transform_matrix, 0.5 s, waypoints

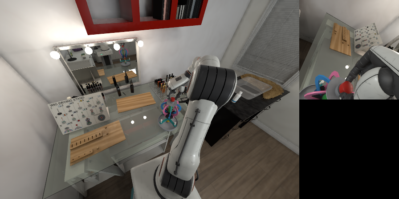R 485 -234 346, 1 0 -100, 24 97 0, 14, tips 21 41 176, 22 90 178, 10 64 89, -15 60 80, -31 59 72. Base. Camera 19 127 872, 68 -25 -69, -34 -94 0
matrix: -0.971 0.237 0.015 0.485 0.237 0.971 0.001 -0.234 -0.014 0.005 -1.000 0.346; gripper: 0.014; thumb: 0.021 0.041 0.176; index: 0.022 0.090 0.178; middle: 0.010 0.064 0.089; ring: -0.015 0.060 0.080; little: -0.031 0.059 0.072
base: 0.000 0.000 0.000

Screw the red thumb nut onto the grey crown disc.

matrix: -0.969 0.246 0.009 0.486 0.246 0.969 -0.015 -0.234 -0.012 -0.012 -1.000 0.341; gripper: 0.000; thumb: 0.022 0.056 0.172; index: 0.024 0.077 0.174; middle: 0.009 0.064 0.089; ring: -0.014 0.060 0.079; little: -0.030 0.059 0.073
